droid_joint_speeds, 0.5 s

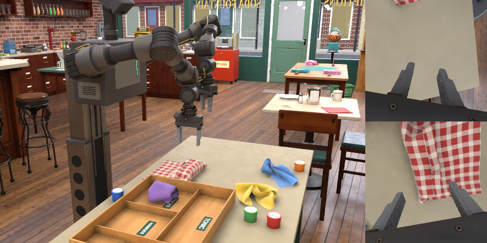R joints 106 1 -126 105 -52 7 101, 458 -51 158, 0 0 -100, -100 -1 0, 75. L joints 117 28 -122 124 -62 10 -118, 443 207 250, -1 0 -100, -87 49 1, 40. Torso joints 809. Base. Camera 1024 -1427 657, -38 88 -26, 92 40 0

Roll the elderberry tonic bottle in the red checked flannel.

[-0.32, -0.04, -0.07, -0.22, 0.02, -0.18, -0.15, 0.35, 0.00, 0.00, 0.00, 0.00, 0.00, 0.00, 0.00, 0.64, 0.001, 0.000, 0.000, 0.000]
